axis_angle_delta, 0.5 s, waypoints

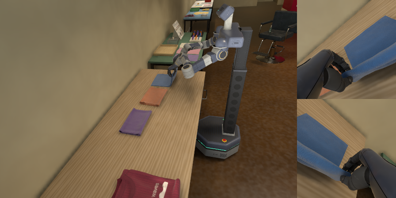R 505 -179 949, 0 0 -100, 100 -1 0, 4, tips 16 35 124, 21 54 125, 4 54 125, -13 48 122, -28 50 109. L 507 74 951, 0 0 -100, -100 0 0, 5, tips 16 -36 124, 21 -56 125, 4 -56 125, -13 -52 121, -27 -53 109. Base. Camera 145 1799 1801, 30 -79 -54, -95 -30 -9

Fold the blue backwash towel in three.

right position: 5.2 0.0 1.9; rotation: -0.04 1.00 0.04 2.3; gripper: 0.0; thumb: 0.1 2.0 -0.7; index: -0.1 -1.0 -0.4; middle: 0.0 -0.5 -0.2; ring: 0.0 0.1 0.0; little: 0.0 0.1 0.0
left position: 5.2 0.0 1.9; rotation: -0.20 0.98 -0.02 2.4; gripper: 0.0; thumb: 0.1 -1.7 -0.6; index: -0.1 0.9 -0.3; middle: 0.0 0.5 -0.2; ring: 0.0 0.1 0.0; little: 0.0 0.0 0.0
base: 0.0 0.0 0.0
